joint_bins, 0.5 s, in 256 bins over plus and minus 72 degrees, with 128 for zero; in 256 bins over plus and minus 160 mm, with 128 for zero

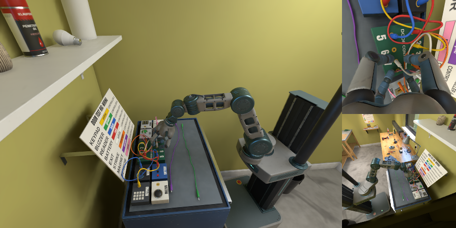R joints -31 52 22 87 -3 45 42, 699 -100 1039, 41 -13 -90, 41 -86 31, 40, tips 0 -30 157, 30 0 157, 0 29 157, -30 0 157. Torso joints 595. Base. Camera 771 561 1676, -19 -81 -55, -97 23 -1

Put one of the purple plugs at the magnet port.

124 134 111 137 125 131 128 63 128 128 128 128 128 128 128 128 128 128 128 128 128 128 128 128
